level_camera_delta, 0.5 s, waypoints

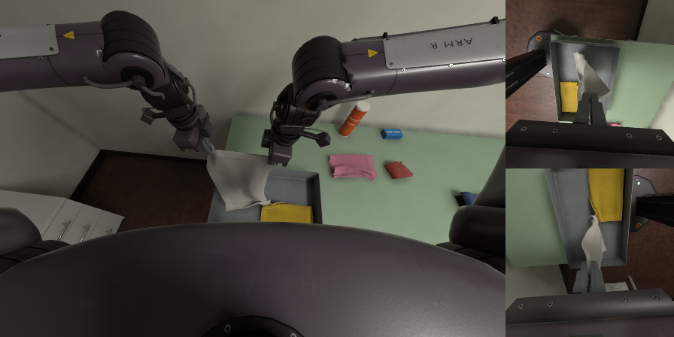R 56 432 258, -13 99 5, -14 3 -99, 3. L -134 415 284, 15 99 2, 13 -3 99, 2. Base. Head 0 62. Camera 843, 0 88 47, 100 0 0

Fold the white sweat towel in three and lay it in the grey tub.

R511499526500500500497 L505505532500500497498 B500500500
